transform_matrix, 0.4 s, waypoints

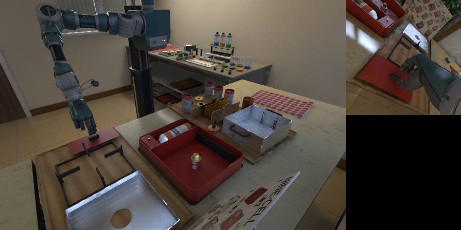R 292 -546 828, -1 0 -100, 100 -9 -1, 25, tips 15 27 124, 23 67 126, 6 67 125, -10 40 66, -21 39 59. Base. Camera 1025 -724 1277, -64 58 -50, 68 73 -2
matrix: 0.086 0.996 -0.007 0.292 0.996 -0.086 0.000 -0.546 -0.001 -0.007 -1.000 0.828; gripper: 0.025; thumb: 0.015 0.027 0.124; index: 0.023 0.067 0.126; middle: 0.006 0.067 0.125; ring: -0.010 0.040 0.066; little: -0.021 0.039 0.059
base: 0.000 0.000 0.000

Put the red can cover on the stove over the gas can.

matrix: 0.075 0.997 -0.009 0.292 0.997 -0.075 -0.003 -0.546 -0.004 -0.009 -1.000 0.816; gripper: 0.026; thumb: 0.015 0.026 0.125; middle: 0.006 0.067 0.126; little: -0.021 0.039 0.060
